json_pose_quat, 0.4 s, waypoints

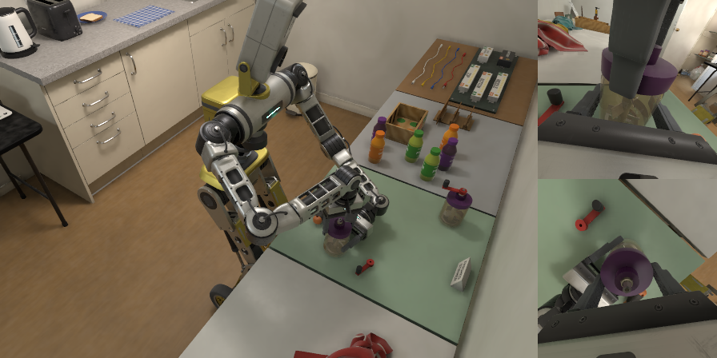R 423 -83 115, -1 0 -100, -64 -76 0, 80. L 423 -93 53, -32 -93 -18, -95 33 0, 79. Base. Camera 701 -888 1079, -41 61 -68, 83 56 0
{"right": {"position": [0.423, -0.083, 0.115], "rotation": [0.001, 0.939, -0.343, -0.004], "gripper": 0.080}, "left": {"position": [0.423, -0.093, 0.053], "rotation": [0.521, 0.446, -0.625, 0.372], "gripper": 0.079}, "base": [0.000, 0.000, 0.000]}

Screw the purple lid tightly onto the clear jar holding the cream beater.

{"right": {"position": [0.426, -0.083, 0.114], "rotation": [-0.001, 0.721, -0.693, 0.001], "gripper": 0.070}, "left": {"position": [0.422, -0.092, 0.054], "rotation": [0.524, 0.444, -0.624, 0.373], "gripper": 0.069}}
